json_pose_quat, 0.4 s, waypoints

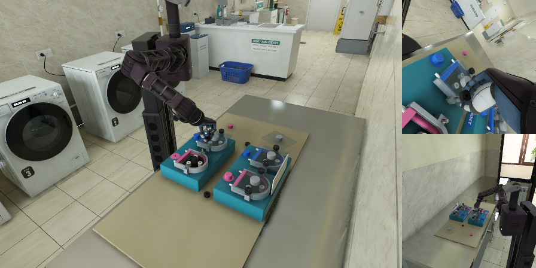R 278 -490 138, 19 -9 -98, 42 91 0, 17, tips 12 24 104, 20 54 106, 6 53 105, -8 36 47, -18 35 43. Base. Camera 399 -1299 691, -15 82 -55, 99 15 -5
{"arm": {"position": [0.278, -0.490, 0.138], "rotation": [0.104, 0.214, 0.971, -0.021], "gripper": 0.017, "thumb": [0.012, 0.024, 0.104], "index": [0.020, 0.054, 0.106], "middle": [0.006, 0.053, 0.105], "ring": [-0.008, 0.036, 0.047], "little": [-0.018, 0.035, 0.043]}, "base": [0.000, 0.000, 0.000]}

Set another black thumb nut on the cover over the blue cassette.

{"arm": {"position": [0.278, -0.490, 0.132], "rotation": [0.103, 0.214, 0.971, -0.022], "gripper": 0.002, "thumb": [0.014, 0.039, 0.100], "index": [0.019, 0.046, 0.103], "middle": [0.005, 0.047, 0.103], "little": [-0.018, 0.034, 0.044]}, "base": [0.000, 0.000, -0.001]}
